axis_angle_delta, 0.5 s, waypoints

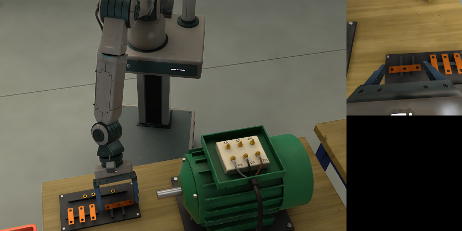R 699 0 34, 54 20 -82, 35 -94 0, 98. Camera 1323 197 1128, -67 -4 -74, -9 100 3

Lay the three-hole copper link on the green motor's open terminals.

position: 0.0 -0.1 -0.5; rotation: -0.15 -0.35 0.92 0.4; gripper: 5.8
